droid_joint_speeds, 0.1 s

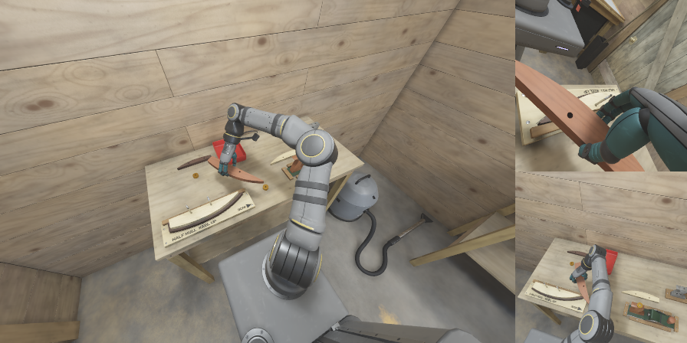R joints 51 54 71 83 -15 87 -105, 451 28 1028, 1 0 -100, -55 84 -1, 38, tips 13 12 105, 17 63 105, 4 64 106. Torso joints 587. Base. Camera 8 124 1554, 57 -28 -77, -44 -90 0

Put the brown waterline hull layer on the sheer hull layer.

[-0.42, 0.04, 0.08, 0.08, -0.14, 0.22, -0.32, 0.71, 0.000, 0.000, 0.000, 0.000, 0.000, 0.000, 0.000, 0.000, 0.000, 0.000, 0.000, 0.000, 0.00]
